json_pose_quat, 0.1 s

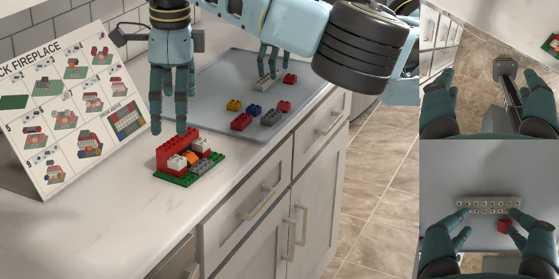R 290 -597 969, 0 1 -100, -42 -91 -1, 65, tips 19 -41 131, 19 40 131, -19 40 131, -19 -41 131. L 452 289 1274, 0 0 -100, 0 -100 0, 112, tips 19 66 131, 19 -66 131, -19 -66 131, -19 66 131. Base. Camera 315 1206 1726, 8 -87 -48, -100 -8 -1
{"right": {"position": [0.290, -0.597, 0.969], "rotation": [0.003, -0.977, 0.214, 0.002], "gripper": 0.065, "thumb": [0.019, -0.041, 0.131], "index": [0.019, 0.040, 0.131], "middle": [-0.019, 0.040, 0.131], "ring": [-0.019, -0.041, 0.131]}, "left": {"position": [0.452, 0.289, 1.274], "rotation": [0.000, 1.000, 0.001, -0.001], "gripper": 0.112, "thumb": [0.019, 0.066, 0.131], "index": [0.019, -0.066, 0.131], "middle": [-0.019, -0.066, 0.131], "ring": [-0.019, 0.066, 0.131]}, "base": [0.000, 0.000, 0.000]}

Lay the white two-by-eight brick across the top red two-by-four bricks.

{"right": {"position": [0.290, -0.597, 0.963], "rotation": [0.000, -0.977, 0.213, 0.002], "thumb": [0.019, -0.042, 0.131], "index": [0.019, 0.041, 0.131], "middle": [-0.019, 0.041, 0.131]}}
